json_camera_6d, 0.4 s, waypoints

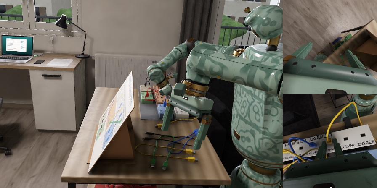R 200 37 1399, 61 73 31, 3 36 -93, 24. L 108 114 682, -25 95 19, -62 -31 73, 110. Base. Camera 582, 6 -93 -36
{"right": {"position": [0.200, 0.037, 1.399], "rotation": [0.792, -0.578, -0.197, 0.033, 0.363, -0.931], "gripper": 0.024}, "left": {"position": [0.108, 0.114, 0.682], "rotation": [-0.748, -0.063, -0.661, -0.616, -0.306, 0.726], "gripper": 0.110}, "base": [0.000, 0.000, 0.000]}

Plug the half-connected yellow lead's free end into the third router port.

{"right": {"position": [0.180, -0.083, 1.352], "rotation": [0.792, -0.578, -0.197, 0.032, 0.362, -0.931], "gripper": 0.024}, "left": {"position": [0.108, 0.114, 0.682], "rotation": [-0.748, -0.063, -0.661, -0.616, -0.306, 0.726], "gripper": 0.110}, "base": [0.000, 0.000, 0.000]}
